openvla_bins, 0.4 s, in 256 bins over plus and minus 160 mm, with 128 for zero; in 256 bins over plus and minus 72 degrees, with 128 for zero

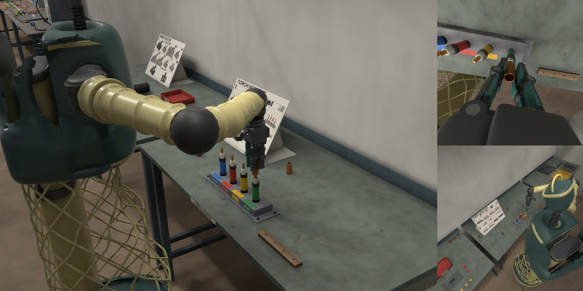R 128 61 1648, 5 90 43, 38 38 -84, 21. Base. Camera 957, -5 -90 -43

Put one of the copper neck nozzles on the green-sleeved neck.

128 132 129 128 128 128 26 128 128 128
